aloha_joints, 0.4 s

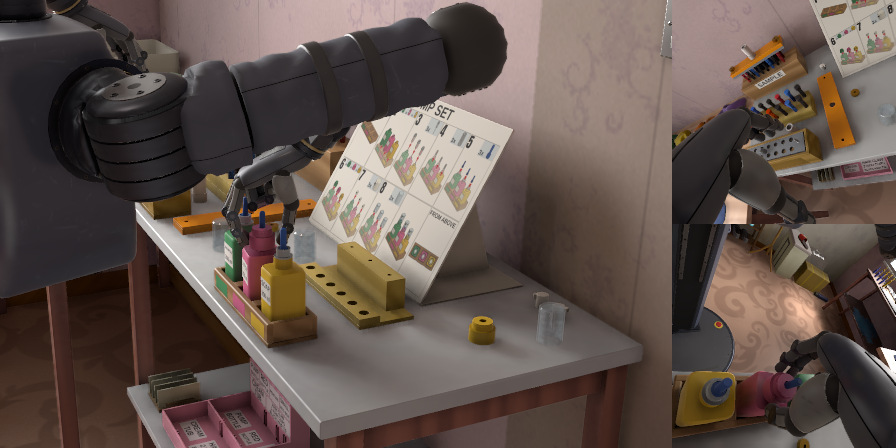R joints 105 28 -116 107 -43 53 103, 375 -19 937, 0 1 -100, -67 74 1, 37, tips 15 21 124, 24 73 125, 6 73 125, -10 43 56, -22 41 51. L joints 1 73 34 130 77 -96 29, 397 395 1080, 0 0 -100, -100 0 0, 96, tips 15 12 123, 21 -106 124, 4 -106 125, -13 -107 122, -28 -104 102. Torso joints 671. Base. Camera -428 -1013 1413, 65 68 -34, 73 -68 1
[0.011, 1.272, 0.597, 2.267, 1.349, -1.679, 0.510, 1.00, 0.015, 0.012, 0.123, 0.021, -0.106, 0.124, 0.004, -0.106, 0.125, -0.013, -0.107, 0.122, -0.028, -0.104, 0.102, 1.836, 0.483, -2.017, 1.872, -0.746, 0.933, 1.797, 0.38, 0.015, 0.021, 0.124, 0.024, 0.073, 0.125, 0.006, 0.073, 0.125, -0.010, 0.043, 0.056, -0.022, 0.041, 0.051, 0.671, 0.000, 0.000, 0.000]

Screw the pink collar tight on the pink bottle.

[0.009, 1.269, 0.598, 2.264, 1.348, -1.679, 0.506, 1.00, 0.015, 0.012, 0.123, 0.021, -0.106, 0.124, 0.004, -0.106, 0.125, -0.013, -0.107, 0.122, -0.028, -0.104, 0.102, 1.772, 0.370, -1.944, 1.732, -0.736, 1.221, 1.490, 0.40, 0.015, 0.021, 0.124, 0.024, 0.073, 0.125, 0.006, 0.073, 0.125, -0.010, 0.041, 0.063, -0.021, 0.039, 0.058, 0.671, 0.000, 0.000, 0.000]
